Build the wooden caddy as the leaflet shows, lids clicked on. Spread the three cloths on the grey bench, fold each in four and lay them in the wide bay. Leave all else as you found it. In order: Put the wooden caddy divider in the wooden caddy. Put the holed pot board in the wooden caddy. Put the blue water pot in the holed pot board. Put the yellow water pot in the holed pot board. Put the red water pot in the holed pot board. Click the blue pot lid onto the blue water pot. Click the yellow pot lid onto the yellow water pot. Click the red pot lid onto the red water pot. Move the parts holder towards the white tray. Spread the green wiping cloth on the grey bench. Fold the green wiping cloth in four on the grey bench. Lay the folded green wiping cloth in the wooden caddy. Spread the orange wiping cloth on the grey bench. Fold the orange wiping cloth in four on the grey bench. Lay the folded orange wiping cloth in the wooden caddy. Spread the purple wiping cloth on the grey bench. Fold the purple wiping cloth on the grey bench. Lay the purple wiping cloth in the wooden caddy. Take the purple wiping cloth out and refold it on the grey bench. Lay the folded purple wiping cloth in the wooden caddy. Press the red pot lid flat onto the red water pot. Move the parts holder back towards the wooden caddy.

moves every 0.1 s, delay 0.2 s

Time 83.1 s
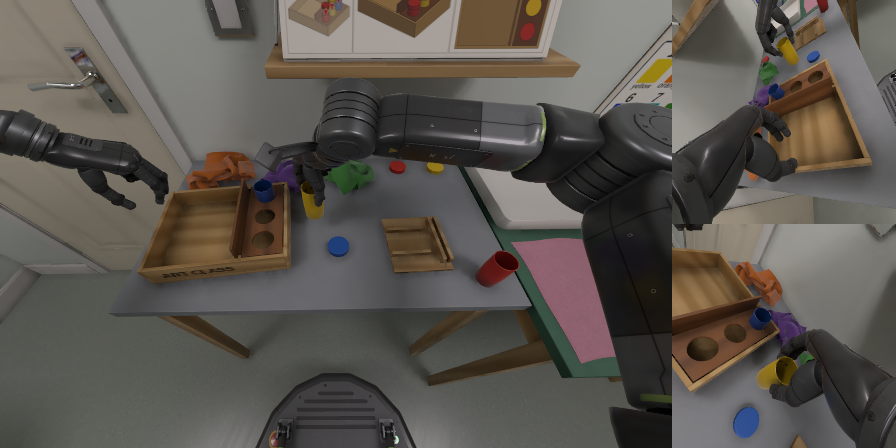C552 R484585339500600499449501586036t515519624i524570625m506571625r490542556l478542551e576540305 L405582332500600500409500459035t515478624i524429625m506428625r490460566l478461559e364551252 E500542

R470497499500489501500
R470499502500491501500
R469500503500492501500
R470500503501492500500
R476500503501493500500
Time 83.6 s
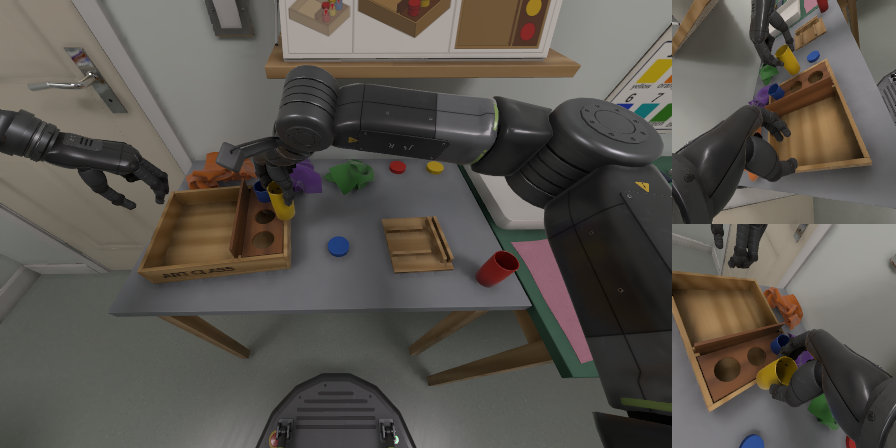C552 R468583338500600499432501573036t515519624i524570625m506571625r490542556l478542551e563541307 L405582332500600500409500459035t515478624i524429625m506428625r490460566l478461559e364551252 E500542

R483500503500495501500
R492500502500498501500
hold
hold
hold
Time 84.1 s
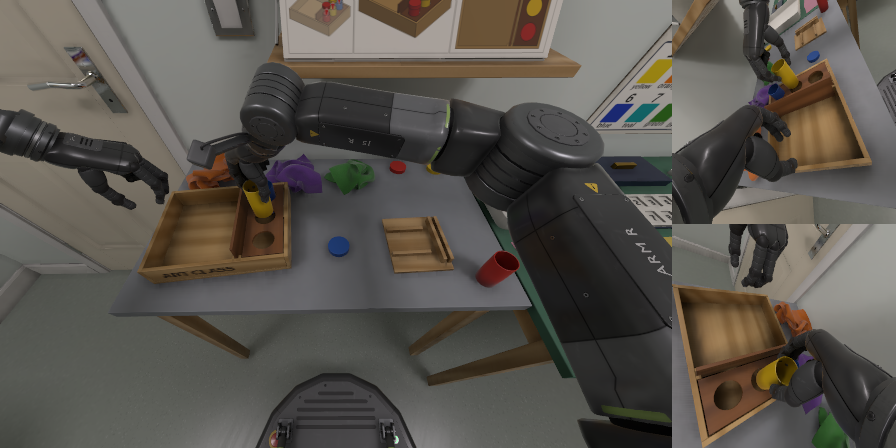C552 R457584340500600499425501566036t515519624i524570625m506571625r490542556l478542551e553542308 L405582332500600500409500459035t515478624i524429625m506428625r490460566l478461559e364551252 E500542

R501501500500500501500
R501505500
R501507500499500502500
R501506500499500502500
hold
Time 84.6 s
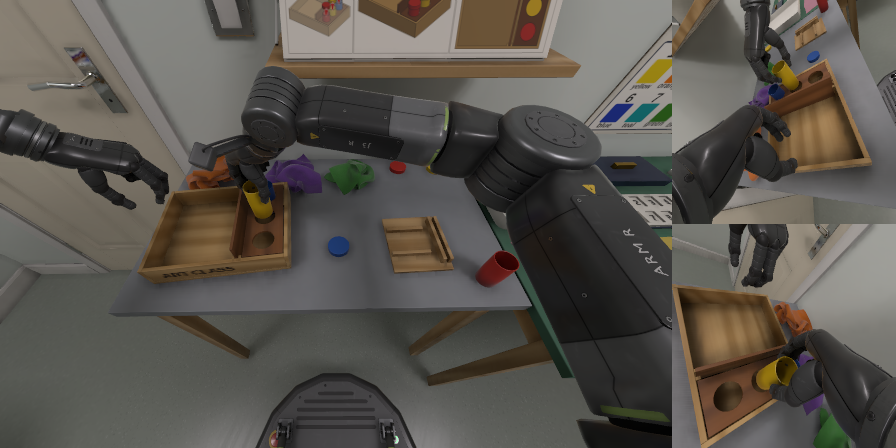C552 R457585340499600499425500566036t515519624i524570625m506571625r490542556l478542551e553543308 L405582332500600500409500459035t515478624i524429625m506428625r490460566l478461559e364551252 E500542

hold
R501499499
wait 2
R501500499
R501502499
R501503499
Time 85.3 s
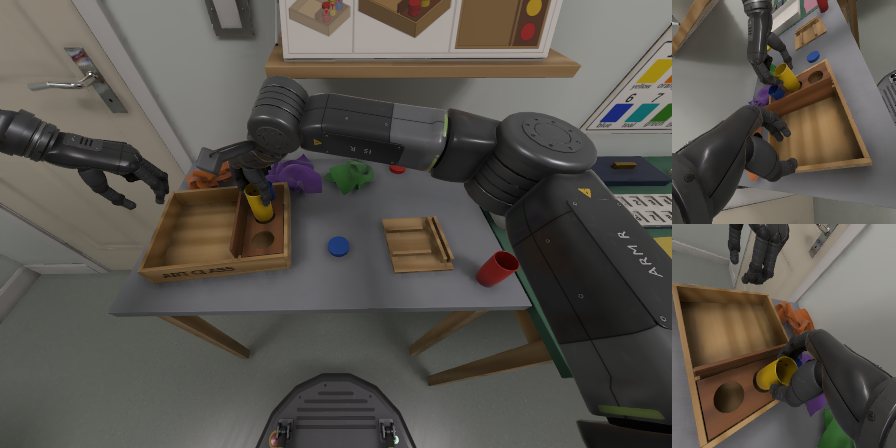C552 R457587340498600498425499566036t515519624i524570625m506571625r490542556l478542551e554545308 L405582332500600500409500459035t515478624i524429625m506428625r490460566l478461559e364551252 E500542

R501503499
R501504499
R501504499
R501505499
R501505499
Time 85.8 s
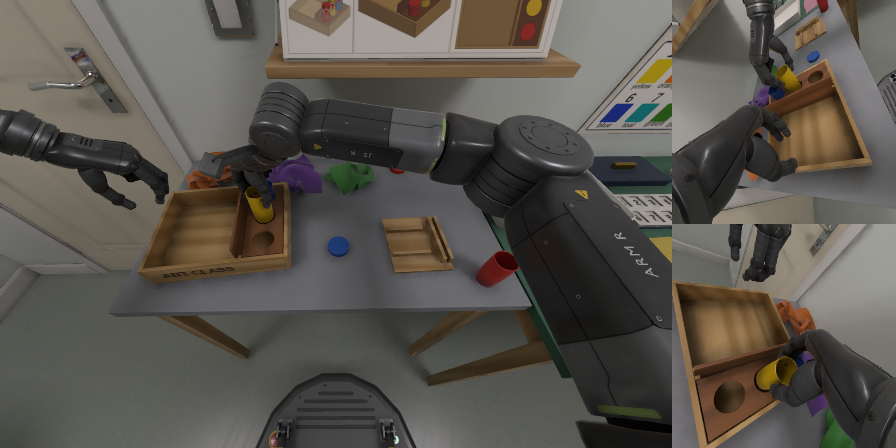C552 R457589340498600498425499566036t515519624i524570625m506571625r490542556l478542551e554546308 L405582332500600500409500459035t515478624i524429625m506428625r490460566l478461559e364551252 E500542

R501505499
R501504499
R501505499
R501505499
R501505499
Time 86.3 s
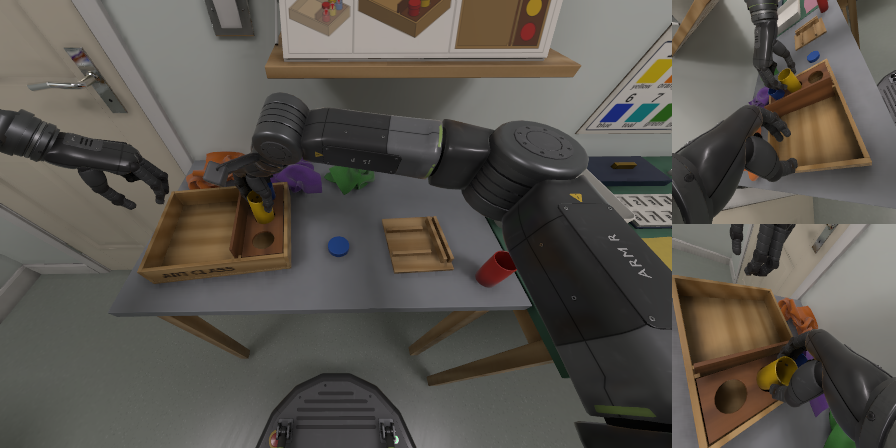C552 R457592340498600498425500566036t515519624i524570625m506571625r490542556l478542551e554547308 L405582332500600500409500459035t515478624i524429625m506428625r490460566l478461559e364551252 E500542

R501504499
R501504499
R501505499
R501505499
R501505499
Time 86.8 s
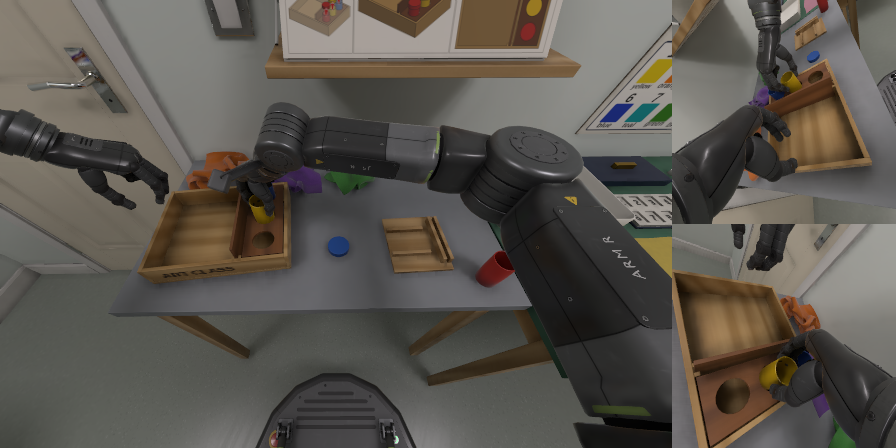C552 R457595340498600498425499566036t515519624i524570625m506571625r490542556l478542551e554549308 L405582332500600500409500459035t515478624i524429625m506428625r490460566l478461559e364551252 E500542

R500504499
R500504499
R501503499
R501502499
R501502499
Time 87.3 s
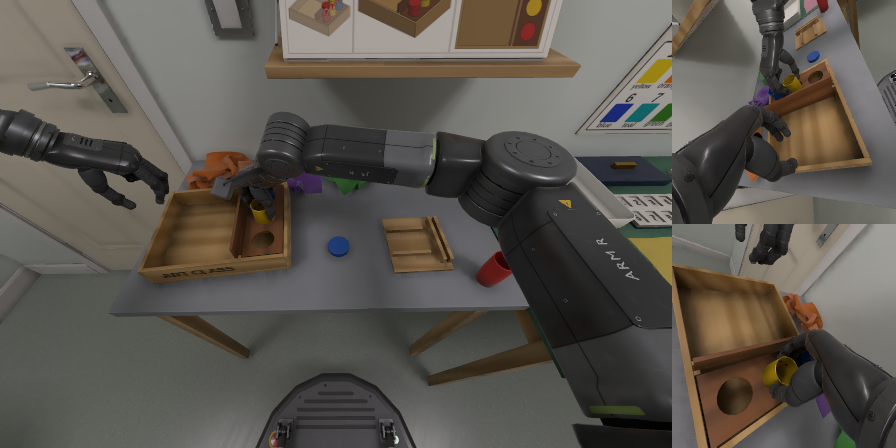C552 R457599340498600498425500566036t515519624i524570625m506571625r490542556l478542551e554551308 L405582332500600500409500459035t515478624i524429625m506428625r490460566l478461559e364551252 E500542

R501499499
hold
hold
hold
hold
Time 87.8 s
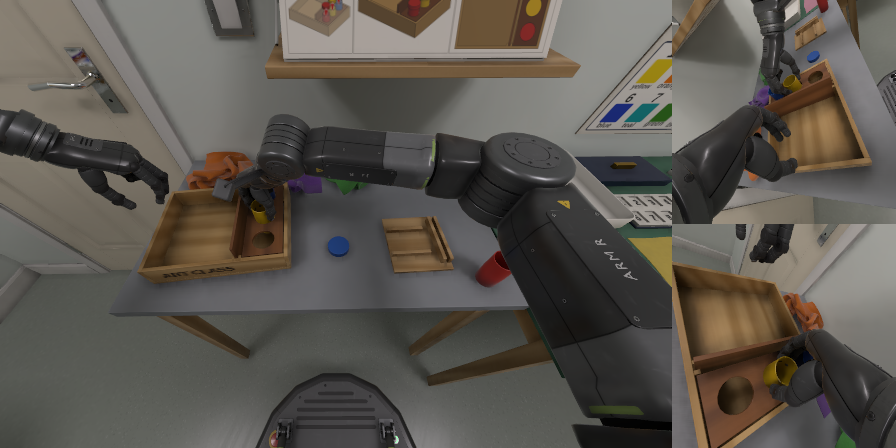C552 R457599340498600498425500566036t515519624i524570625m506571625r490542556l478542551e554551308 L405582332500600500409500459035t515478624i524429625m506428625r490460566l478461559e364551252 E500542

hold
Rm500494499r500501499
Rt500507499i499497499m500497499
Rt500499500i500501500m500500499r500499500
Rm500501500r500499500
Rt500499500i500501500m500502500
Rt500498500i500502500m500502500
Rt500497500i500503500m500503500
Rt500495500i500507500m500506500r500499504l500500502
Rt500498500l500499503
Rr500499507l501497504
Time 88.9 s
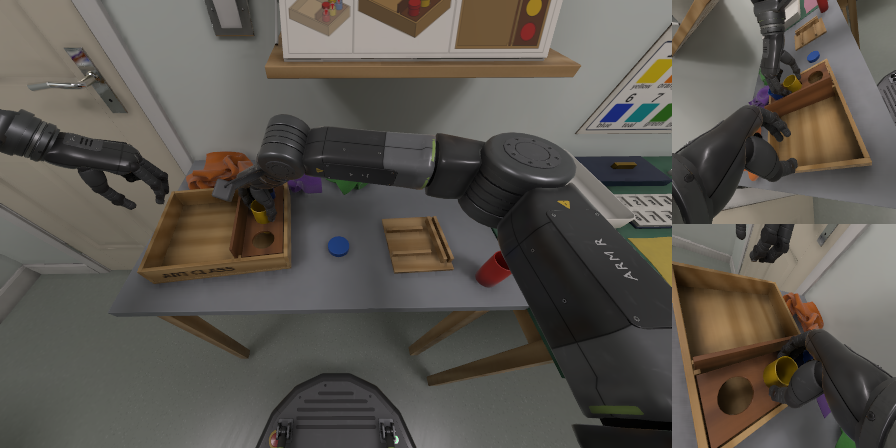C552 R457599340498600498425500566043t515515625i524573625m506574625r490542556l478542551e554551308 L405582332500600500409500459035t515478624i524429625m506428625r490460566l478461559e364551252 E500542

Rt500501500l501498505
Rr500500504l500500503
Rr500500502l500500503
Rr500500502
hold
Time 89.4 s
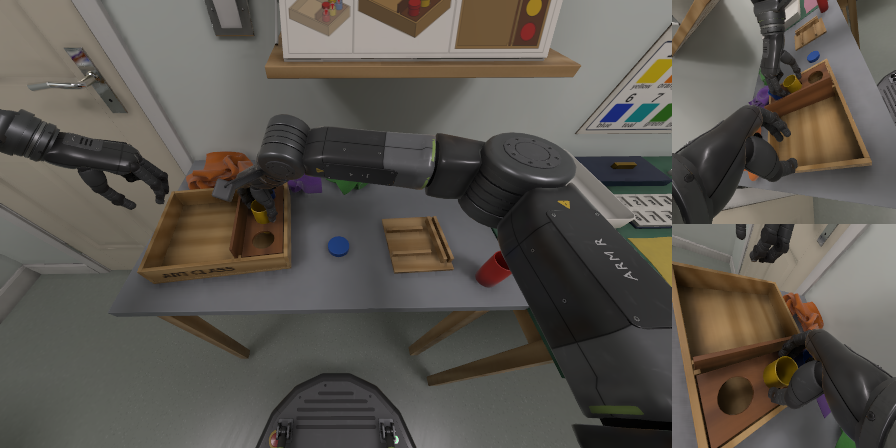C552 R457599340498600498425500566050t515514625i524579625m506579625r490540564l479539557e554551308 L405582332500600500409500459035t515478624i524429625m506428625r490460566l478461559e364551252 E500542

hold
R501495499
R501491499
R501486499
R501483499
R501482500
R501483499
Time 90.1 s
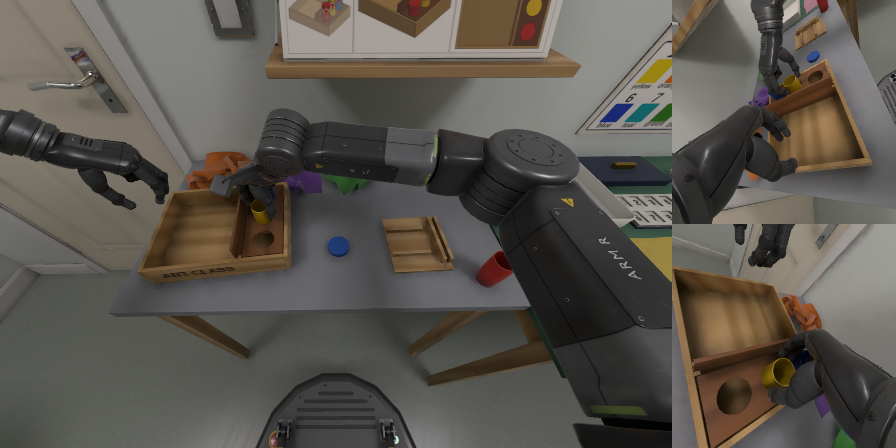C552 R457597340498600498425499566050t515514625i524579625m506579625r490540566l478539559e554549308 L405582332500600500409500459035t515478624i524429625m506428625r490460566l478461559e364551252 E500542

R501486499
R501489499
R501494499
hold
hold
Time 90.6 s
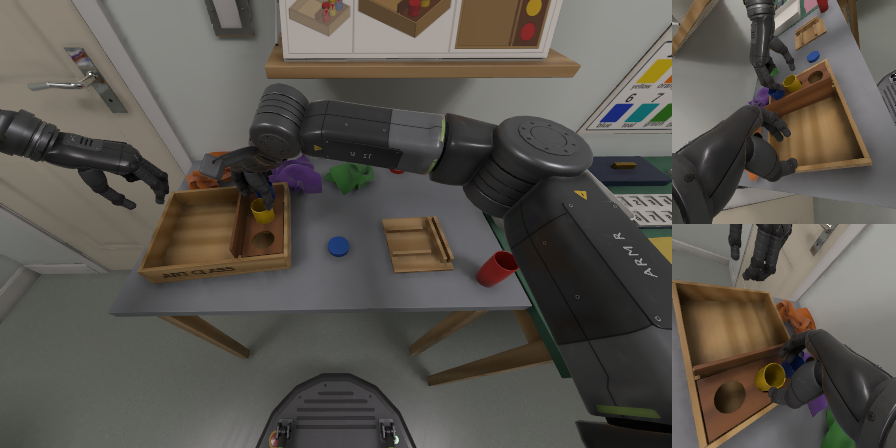C552 R457589340498600498425499566050t515514625i524579625m506579625r490540566l478539559e554546308 L405582332500600500409500459035t515478624i524429625m506428625r490460566l478461559e364551252 E500542

R510498497500502500500t500498500i500503500m500503500
R519496495500504500500t500492500i500509500m500509500
R530495493501506500500t500491500i500509500m500510500
R536494491501507499500i500506500
R540495491500508499500
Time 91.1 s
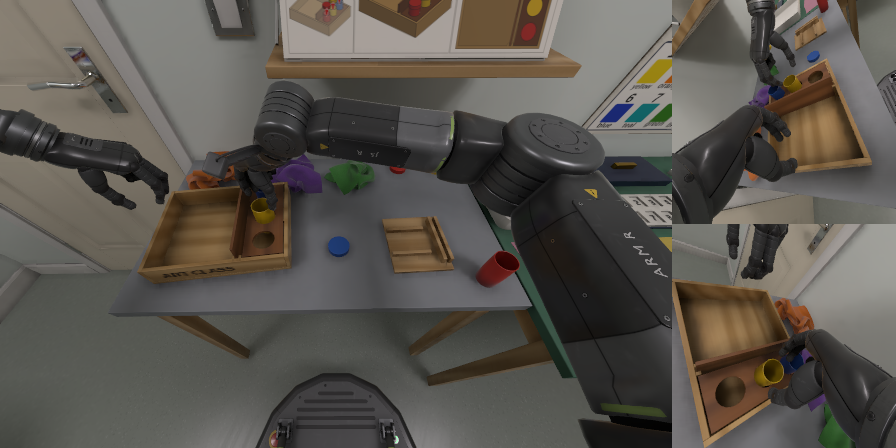C552 R460588339498600498427500568057t515511625i524583625m506583625r490540566l478539559e558545308 L405582332500600500409500459035t515478624i524429625m506428625r490460566l478461559e364551252 E500542

R539495491500508499500
R539496490500508499500
R539497489500507499500
R540498490500507499500
R539499490500507499500
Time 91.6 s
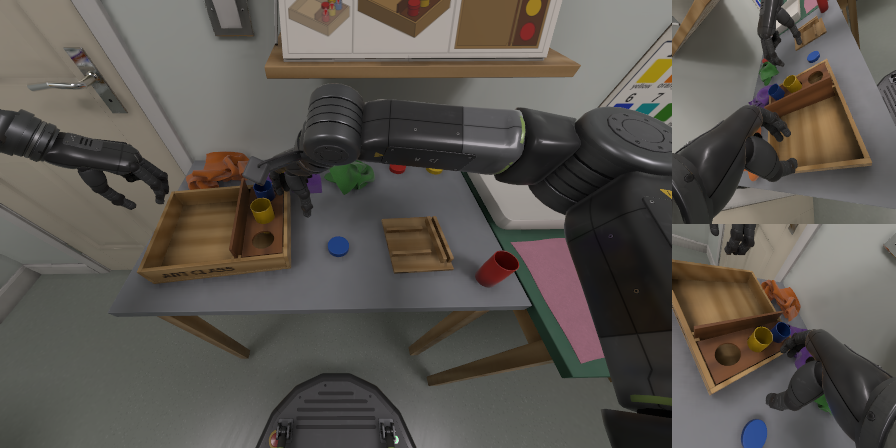C552 R479586335498600500437499577070t515505625i524589625m506590625r490540566l478539559e574542305 L405582332500600500409500459035t515478624i524429625m506428625r490460566l478461559e364551252 E500542

R539499490500507499500
R539500489500506499500
R540500489500506500500
R540499489499506500500
R540500490499506500500
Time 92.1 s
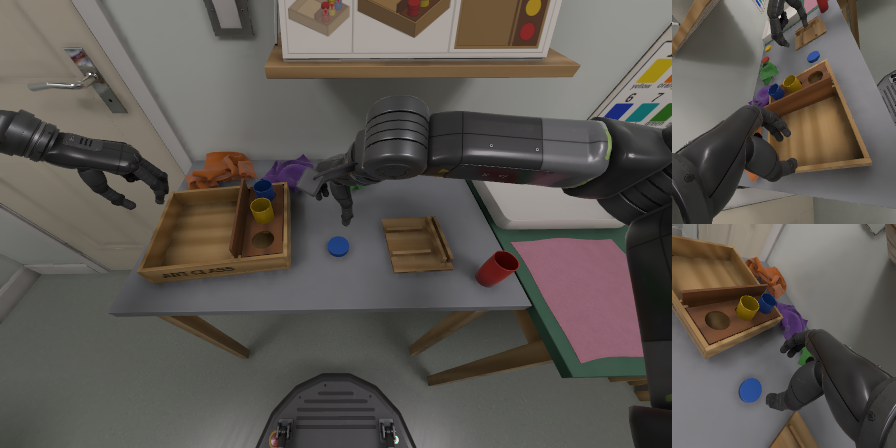C552 R499586330500600500447499585070t515505625i524589625m506590625r490540566l478539559e592542298 L405582332500600500409500459035t515478624i524429625m506428625r490460566l478461559e364551252 E500542

R538500490500506499500
R539501489500507499500
R538500488500506500500
R539500488499506500500
R539501488499506500500
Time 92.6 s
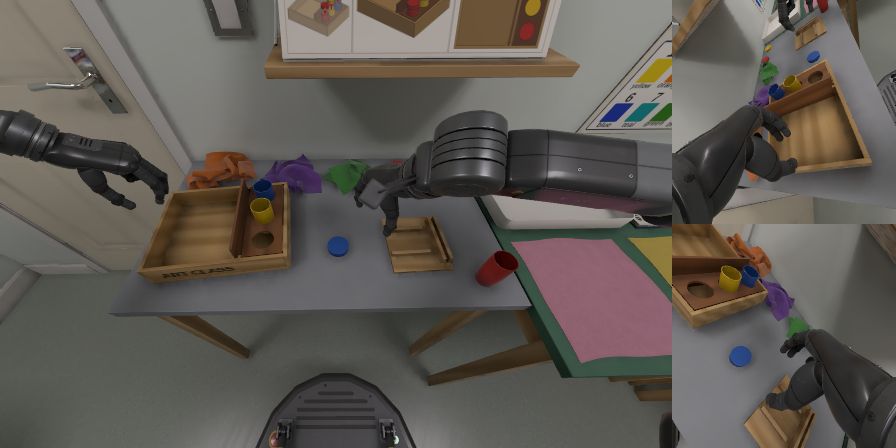C552 R517586325500600500456500590070t515505625i524589625m506590625r490540566l478539559e608543287 L405582332500600500409500459035t515478624i524429625m506428625r490460566l478461559e364551252 E500542

R539501488500506500500e525502467
R539501487500506500500e524500464
R539501486500505499500
R539501484500503500500
R539502483500502500500
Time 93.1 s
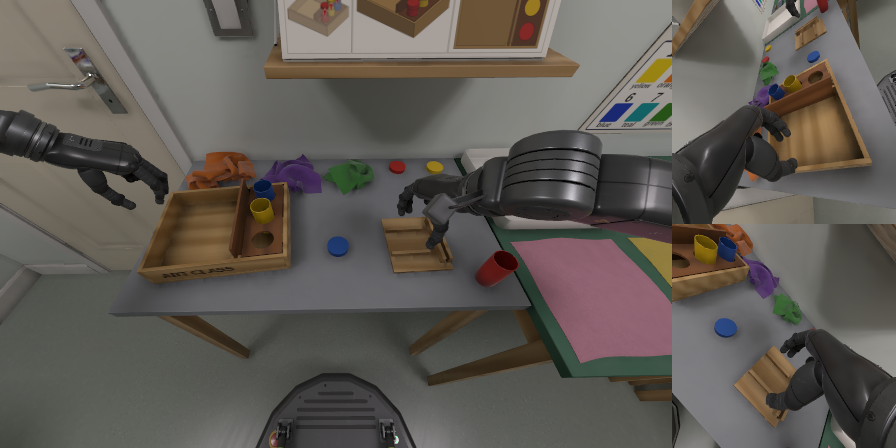C552 R539587319499600500467500594070t515505625i524589625m506590625r490540566l478539559e623545270 L405582332500600500409500459035t515478624i524429625m506428625r490460566l478461559e364551252 E500542

R540502482500502500500
R539503483499502500500
R538504484499503500500
R535506487500503500500
R532508490500502499500
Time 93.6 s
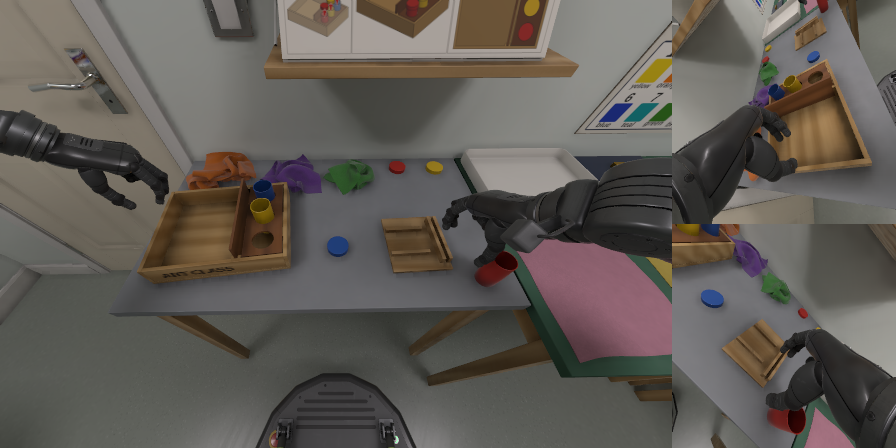C552 R559589310499600500471500596070t515505625i524589625m506590625r490540566l478539559e633549245 L405582332500600500409500459035t515478624i524429625m506428625r490460566l478461559e364551253 E500542

R529517494
R525525496
R519524499
R512518501
R505509501
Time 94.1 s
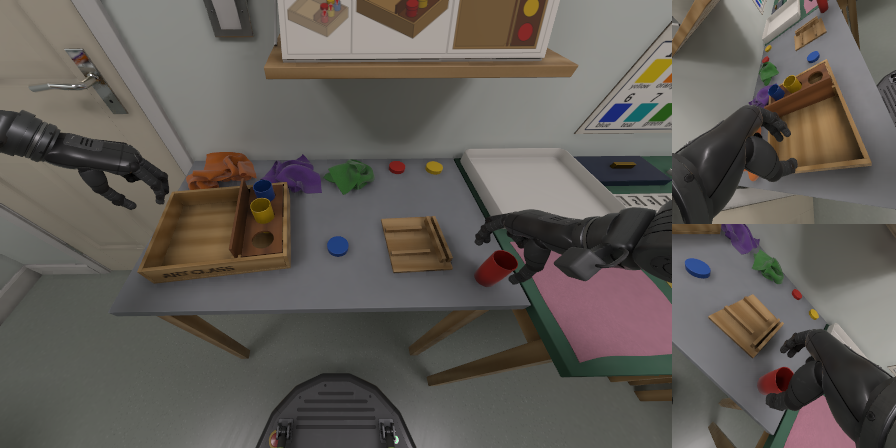C552 R575596306500600500474500597070t515505625i524589625m506590625r490540566l478539559e635551225 L405582333500600500409500459035t515478624i524429625m506428625r490460566l478461559e364551253 E500542

R502503500
hold
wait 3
R499499500
hold
R499499500
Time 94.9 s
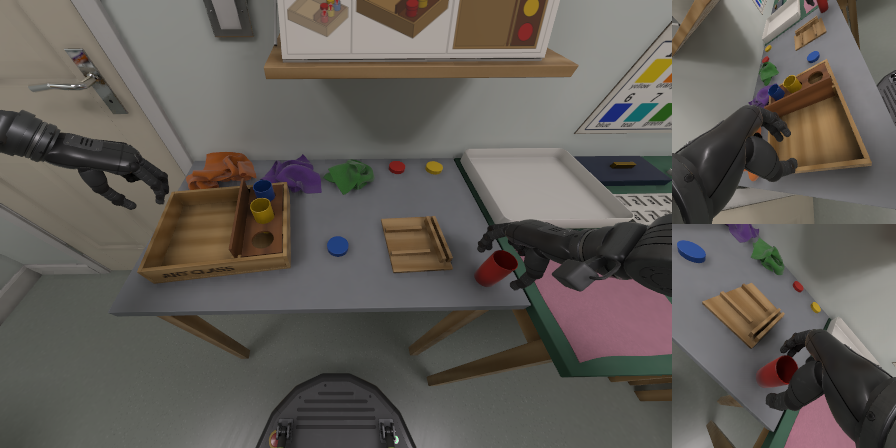C552 R578601306500600500474500597070t515505625i524589625m506590625r490540566l478539559e635551222 L405582333500600500409500459035t515478624i524429625m506428625r490460566l478461559e364551253 E500542

hold
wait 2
Rt500505500i500495500m500495500
hold
Ri500495500m500495500
Rt500504500i500495500m500495500
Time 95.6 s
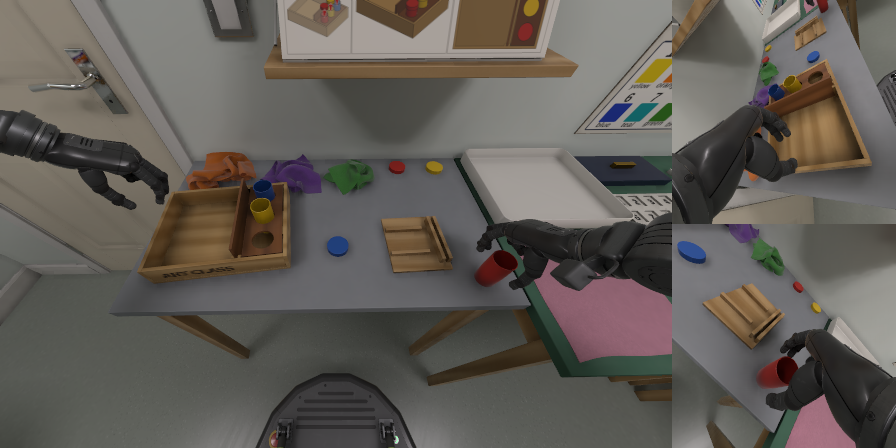C552 R578601306500600500474500597067t515506625i524588625m506588625r490540566l478539559e635551223 L405582333500600500409500459035t515478624i524429625m506428625r490460566l478461559e364551253 E500542

Rt500504500i500495500m500495500
Rt500504500i500495500m500495500
Rt500504500i500495500m500495500
Rt500504500i500495500m500495500
Rt500504500i500495500m500495500
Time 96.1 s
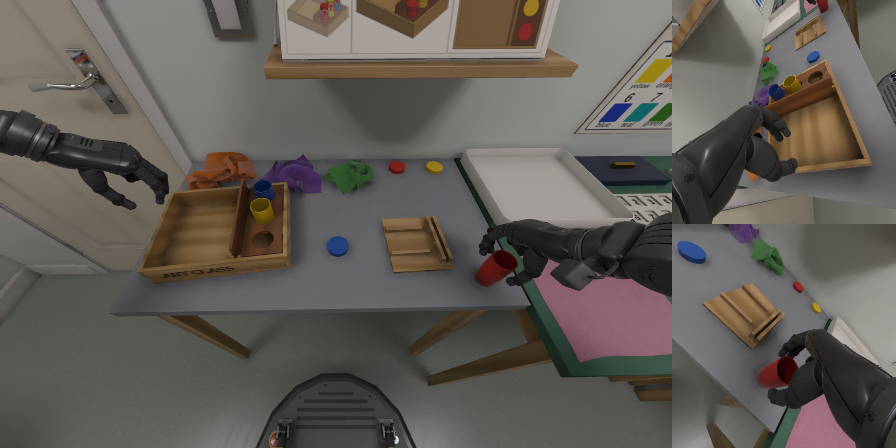C552 R578601306500600500474500597052t515513625i524579625m506580625r490540566l478539559e635551223 L405582333500600500409500459035t515478624i524429625m506428625r490460566l478461559e364551253 E500542

Rt500504500i500495500m500495500
Rt500504500i500495500m500495500
Rt500505500i500495500m500495500
Rt500502500i500499500m500499500
Rt500507499i499498499m500498499r500500499
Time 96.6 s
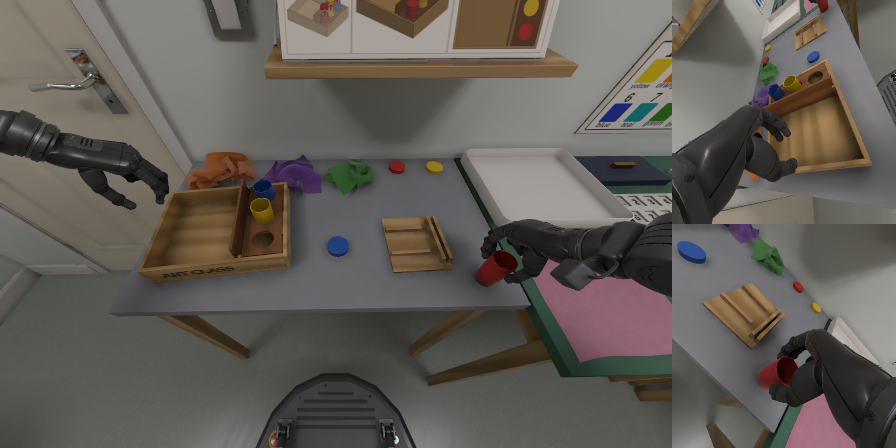C552 R578601306500600500474500597039t515518625i524571625m506572625r490540566l478539559e635551223 L405582333500600500409500459035t515478624i524429625m506428625r490460566l478461559e364551253 E500542

Rt501513497i499495498m500496498r500500497l501500498
Rt501515497i499493499m500494498
Ri499493499r500500497l501501497
R500499500t501514498i499492499m500492498r500500497
Rr500500497l500500498
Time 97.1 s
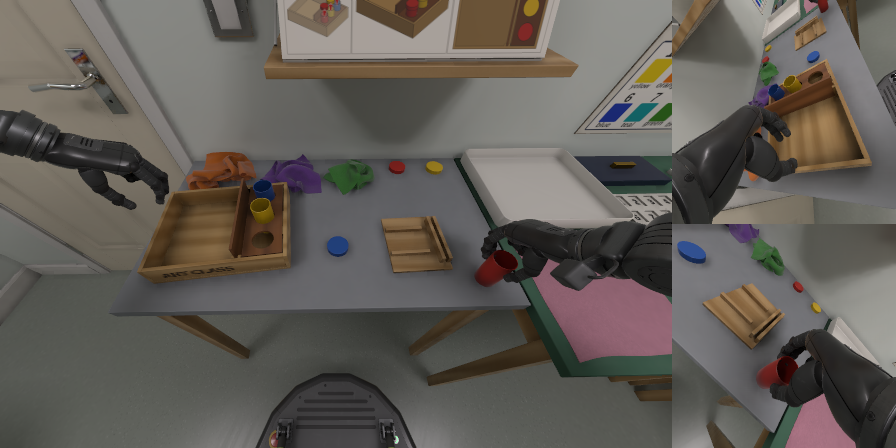C552 R578601306500600500474500597036t515520624i524571625m506572625r490540563l479539557e635551223 L405582332500600500409500459035t515478624i524429625m506428625r490460566l478461559e364551253 E500542

Ri499492498r500500497l500500498
hold
R499495500t501515497m500493498r500501497l500501498
R498486501
R493480503
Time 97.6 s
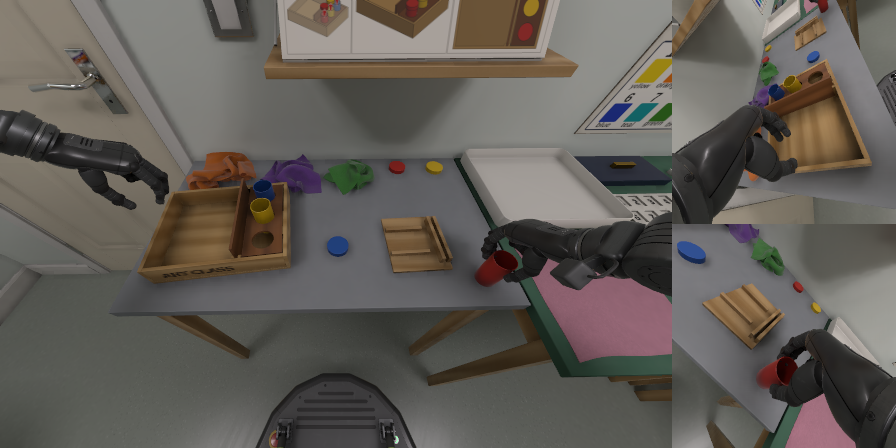C552 R577601306500600500474500597036t515519625i524570625m506571625r490540559l479540554e635551223 L405582333500600500409500459035t515478624i524429625m506428625r490460566l478461559e364551253 E500542

R485478507500498500500r500501498l500501498
R476481510500497500500
R467484512500496500500
R463487512501496500500r499502499
R462490511501496500500e492492545
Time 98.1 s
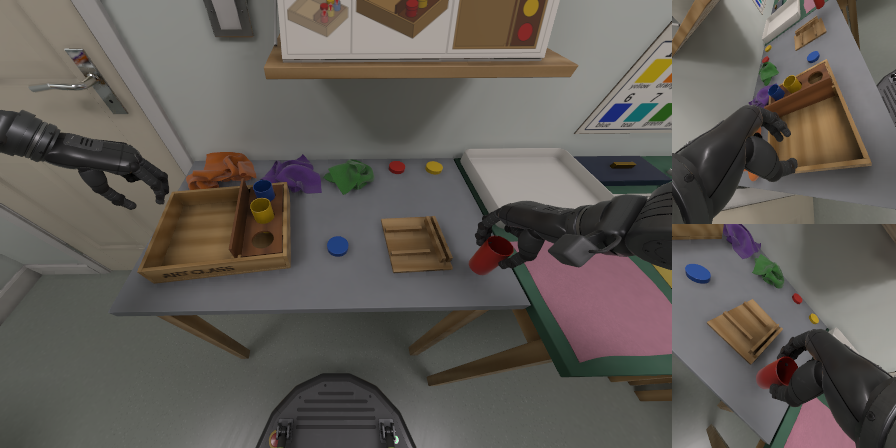C552 R570592310500600500472500596036t515519624i524570625m506571625r490542556l478541551e635551231 L405582333500600500409500459035t515478624i524429625m506428625r490460566l478461559e363551253 E500542

R463493508500495500500
R463494507500495500500
R463496505500495501500
R463496505501495501500
R463496505501494500500
